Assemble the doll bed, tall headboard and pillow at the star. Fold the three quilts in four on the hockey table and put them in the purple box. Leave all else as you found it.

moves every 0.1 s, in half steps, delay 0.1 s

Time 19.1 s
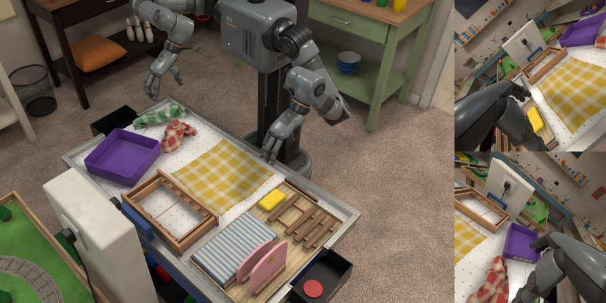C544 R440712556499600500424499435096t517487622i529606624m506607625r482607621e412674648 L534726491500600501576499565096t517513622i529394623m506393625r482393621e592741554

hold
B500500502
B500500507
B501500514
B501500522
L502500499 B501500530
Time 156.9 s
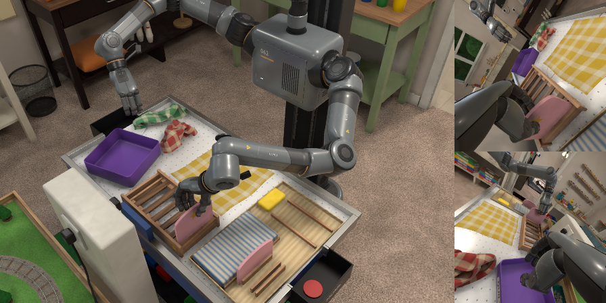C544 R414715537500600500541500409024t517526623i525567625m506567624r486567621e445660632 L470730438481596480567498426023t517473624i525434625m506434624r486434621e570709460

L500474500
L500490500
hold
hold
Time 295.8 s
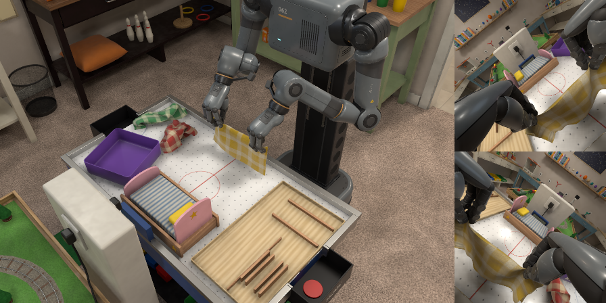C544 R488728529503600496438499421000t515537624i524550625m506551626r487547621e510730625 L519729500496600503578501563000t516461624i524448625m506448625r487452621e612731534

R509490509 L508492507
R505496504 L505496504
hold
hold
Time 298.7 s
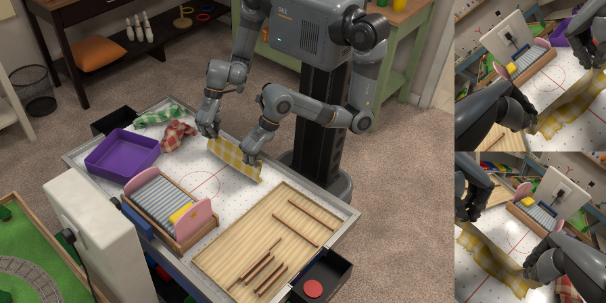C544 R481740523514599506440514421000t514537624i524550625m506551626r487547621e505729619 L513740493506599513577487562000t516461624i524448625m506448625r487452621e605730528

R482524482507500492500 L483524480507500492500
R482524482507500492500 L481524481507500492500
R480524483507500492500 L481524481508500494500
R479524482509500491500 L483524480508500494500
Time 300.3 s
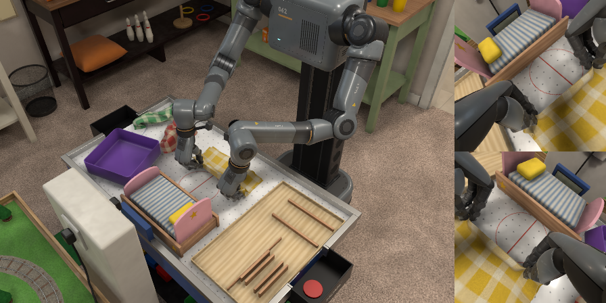C544 R467759509537588530447547429000t514537624i524551625m506551626r487547621e489717597 L499760478529588537570454554000t516460624i524448625m506448625r487452621e584719509

R500502500500500500500
hold
hold
hold
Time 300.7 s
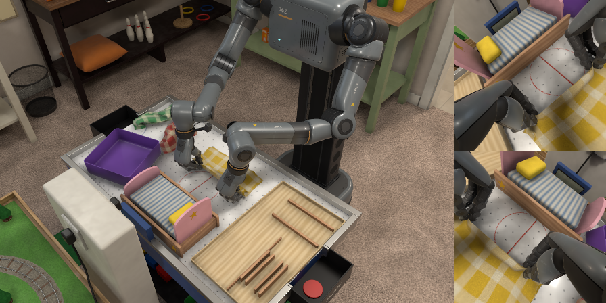C544 R466760508538588530447547429000t514537624i524551625m506551626r487547621e489717597 L498761478530588538570453554000t516460624i524448625m506448625r487452621e583718509

Ri499484493
Rt504519492i499491496m500495496r500505500 Lt503483493i499510496m500503498r500496500
Rt503504497i501506500m500507499r499509500 Lt501499498i500496500m500494499r499490500
Rt502492499i501512500m500513498r498519502 Lt501510499i501490499m500489499r499486501
Rt502490500i501514500r499514501 L500500500t501512500i501486500m500488500r499490500
R500500500t501489501i501511499m500509499r499507499 Lt500512500i501488499m500491500r499492500
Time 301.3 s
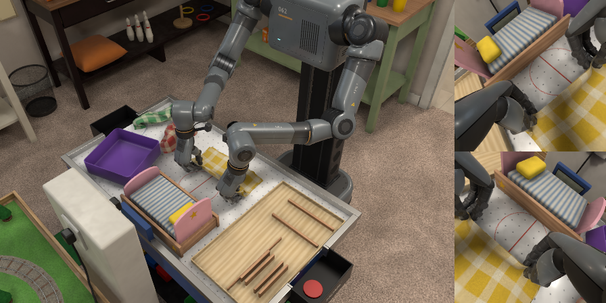C544 R466760509537588530447547429002t516538623i524556625m506557625r487556622e489717597 L499761478530588537570453554001t517461623i524444625m506443624r487443621e583718509

Rt500495500i500505499m500503500r500502498 Lt500505500i500495499r500495499
Rt500499500i500501500r500501499 Li500500499m500499500
Li500501500
Ri500499500
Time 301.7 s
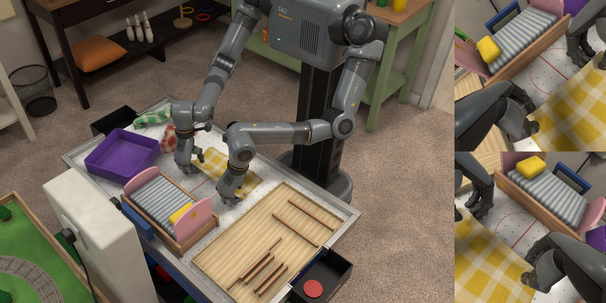C544 R466760509537588530447547429021t517528623i525566625m506565624r486565621e489717597 L499761478530588537570453554021t517472623i525434624m506435624r486435621e583718509

Ri500499500
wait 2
R499486498498500501500t500494500i501506500m500506500r499506500 L500492500499500503500t500505500i500495500m500495500r500495500
R496472497496498505500t500488500i501511500m500512500r499510500 L499484498497500504500
R496456497491498509500t500484500i502516500m500515500r499514500 L498474496496500505500
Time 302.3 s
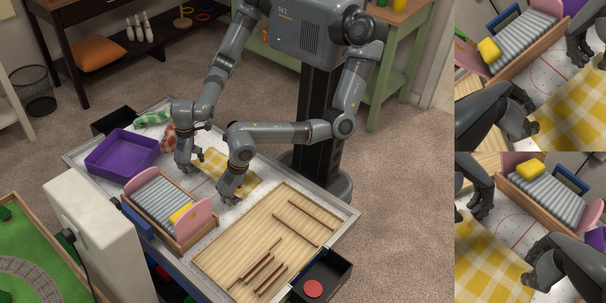C544 R466758508537588530447546429025t517526624i525568625m506568624r486568621e489717597 L498760478529588537570454554025t517474623i525432624m506433624r486432621e583718509

R496450497489496513500t500485500i501515500m500515500r499512500 L498464496494500505500
R499458503486486512500t500490500r499511500 L504458495491502509500
R504472512486474507500 L511456492490504512500
R506480515487468505500 L524462490490508512500
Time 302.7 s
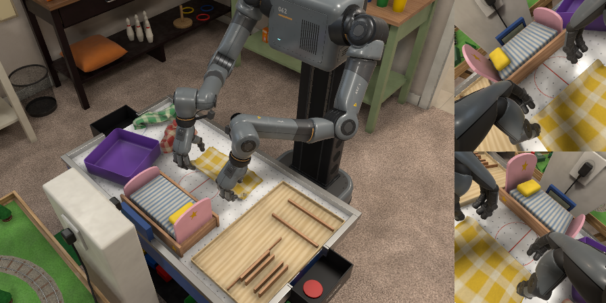C544 R465749508527593524450535421058t517510624i527584625m506584624r484583621e488718600 L499752476524592532573461556030t517476623i526430624m506430624r485430621e585719508

R507484517488468504500 L535468489489512510500
R507486517488468504500 L541472488489514510500
R507486517488468506500 L541474488490514512500
R507484517488468506500 L541476488492514511500
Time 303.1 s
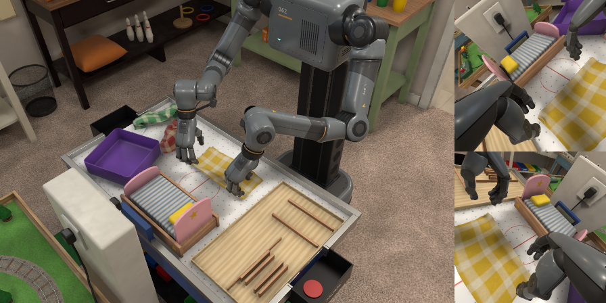C544 R466746512517597520472524407060t517509624i527585625m506585624r484585621e486719608 L507745473518596521582474551030t517476623i526430624m506430624r485430621e596721508

R507486519487468505500 L543474487491514509500
R507486517487468505500 L543474487491514509500
R505486518488468504500 L541476488490514512500
R505486518488468504500 L541476488490514512500
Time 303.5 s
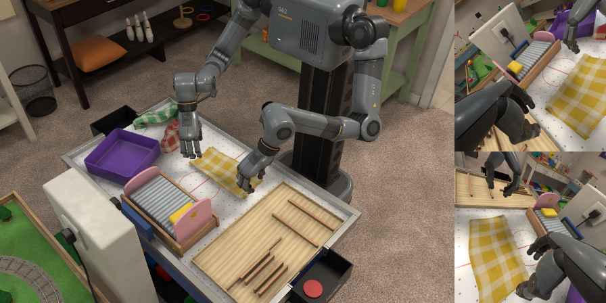C544 R468743515510598514492515401060t517509624i527585625m506585624r484585621e485719614 L515740471513598514588482544030t517476623i526430624m506430624r485430621e604722509

R505486518487470505500 L543474487491514509500
R507486519487470505500 L543474487491514509500
R507486517488470506500 L540476486492514511500
R504490516489472506500 L535480489494512510500
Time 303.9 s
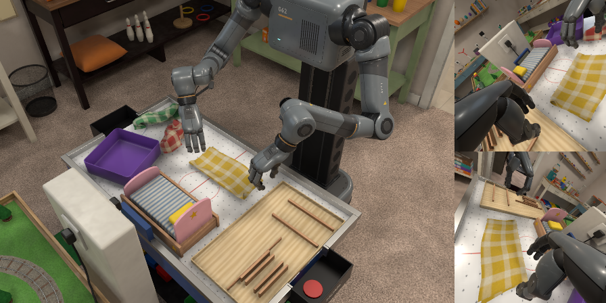C544 R469740519504600506515506401060t517509624i527585625m506585624r484585621e484719620 L523734468506600505593493536030t517476623i526430624m506430624r485430621e614722510

R502490512492476502500 L528482490493510508500
R503492510494482501500 L523486492494508505500
R501496506496490502500 L515492494
R502498504498494501500 L508496498498502501500
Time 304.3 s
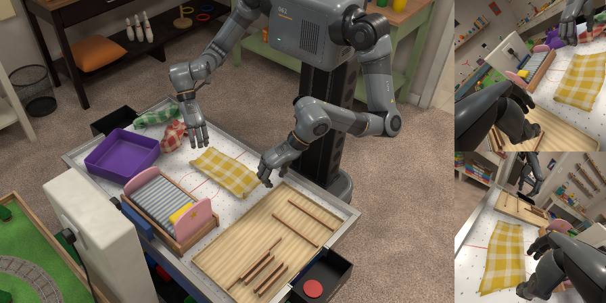C544 R469738521500600501531501405060t517509624i527585625m506585624r484585621e483718623 L529731466500600501596500529030t517476623i526430624m506430624r485430621e621721511

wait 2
L500500500
hold
R500500500
R502500499t500502500i500498500m500498500r500498500
R506504495500496500500t500505500m500499500
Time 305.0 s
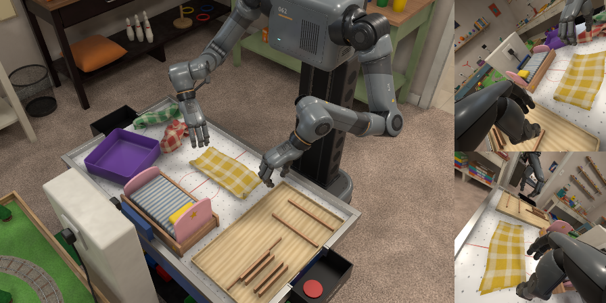C544 R469738521500600500532500405060t517509624i527585625m506585624r484585621e483718624 L530731465500600500596500529030t517476623i526430624m506430624r485430621e622721512

R514506488500492500500t500501500m500498500
R522510482500486500500
R530514475498482501500t500499500
R540518468498476501500
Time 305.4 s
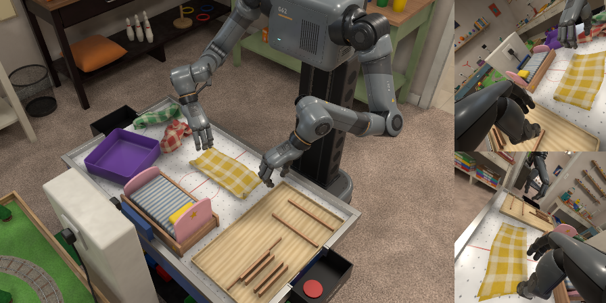C544 R473740518500600500540500408056t517511624i527583625m506583624r484583621e482718622 L530731465500600500596500529030t517476623i526430624m506430624r485430621e622721512

R547522464500472500500
R549522461500470500500
R548526462500472500500
R543534466499474498500
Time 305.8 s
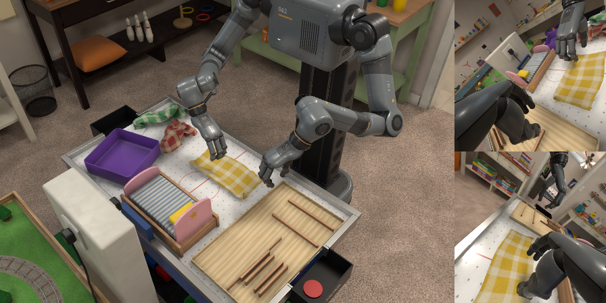C544 R484745510500600500560501420056t517511624i527583625m506583624r484583621e482717612 L530731465500600500596500529030t517476623i526430624m506430624r485430621e622721512

R535542473497478499500
R526544480498484501500
R514540488500490500500
R509532491500494500500
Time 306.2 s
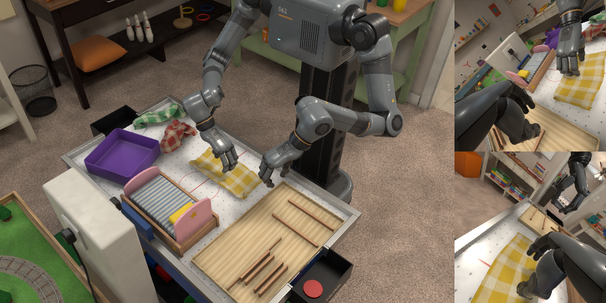C544 R490754505500600500569500428056t517511624i527583625m506583624r484583621e483717608 L530731465500600500596500529030t517476623i526430624m506430624r485430621e622721512

R506524495500496500500
R504512498
hold
hold
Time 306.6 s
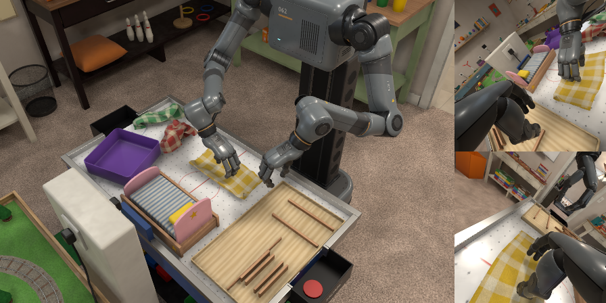C544 R491758504500600500571500429056t517511624i527583625m506583624r484583621e484717606 L530731465500600500596500529030t517476623i526430624m506430624r485430621e622721512

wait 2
R500504500
R501508502
R503512505498498501500
R501514506
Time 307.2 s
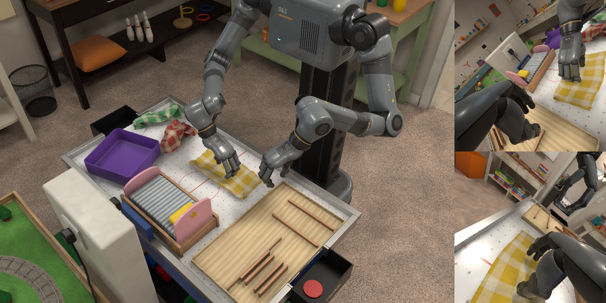C544 R491759504500600500571500429056t517511624i527583625m506583624r484583621e485717606 L530731465500600500596500529030t517476623i526430624m506430624r485430621e622721512

R501512506
R502510504
R501506502
R501502502
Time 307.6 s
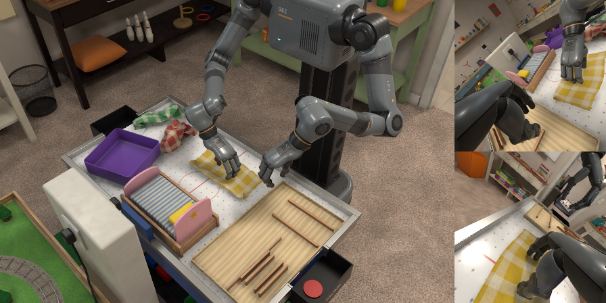C544 R491761505500600499571500430056t517511624i527583625m506583624r484583621e485718608 L530731465500600500596500529030t517476623i526430624m506430624r485430621e622721512

hold
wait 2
R500502500
R500506500
R500508500
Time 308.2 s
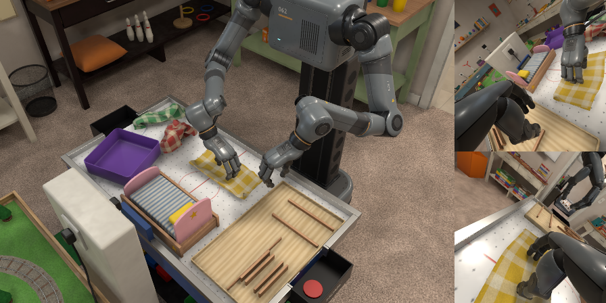C544 R491762506500600499571500430056t517511624i527583625m506583624r484583621e485718608 L530731465500600500596500529030t517476623i526430624m506430624r485430621e622721512

R500508500
R500508500
R500508500
hold
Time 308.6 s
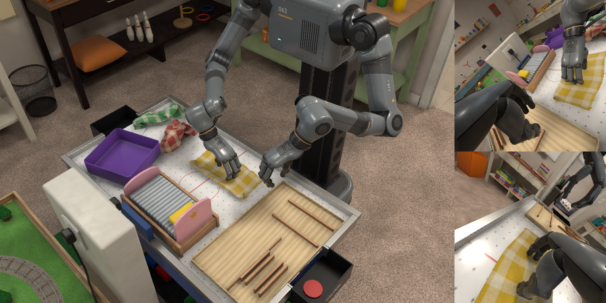C544 R491763505499600499571500430056t517510624i527583625m506583624r484583621e485718608 L530730465500600500596500529030t517476623i526430624m506430624r485430621e622721512

hold
Rt500502500i500498500m500498500r500498500
Rt500505500i500495500m500495500r500495500
hold
Ri500495500m500495500r500495500
Rt500505500i500495500m500495500r500495500
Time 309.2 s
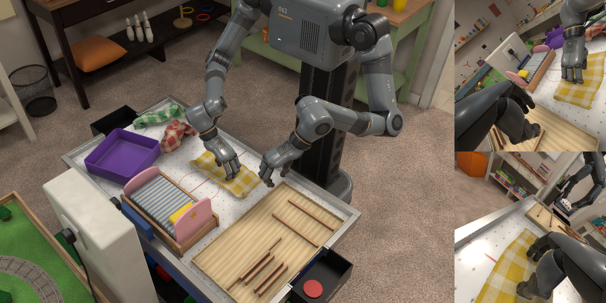C544 R491763505499600499571500430052t517511624i527580625m506579624r484580621e485718608 L530730465500600500596500529030t517476623i526430624m506430624r485430621e622721512

Ri500495500r500495500
Rt500505500i500495500m500496500r500495500
Rt500505500i500495500m500496500r500495500
Rt500506500i500495500m500496500r500495500
